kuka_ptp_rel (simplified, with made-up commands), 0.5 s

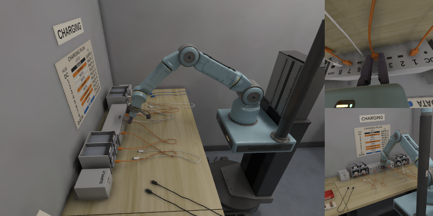R joints 3 54 5 82 -16 26 1, 736 2 63, 38 0 -93, -1 100 0, 14. Torso joints 527. Base. Camera 555 872 707, -1 -84 -54, -100 3 -2

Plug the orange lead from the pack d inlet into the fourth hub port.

PTP_REL {A1 -0.11, A2 1.09, A3 -0.06, A4 -1.13, A5 0.00, A6 0.04, A7 -0.02}
GRIP(0.0)
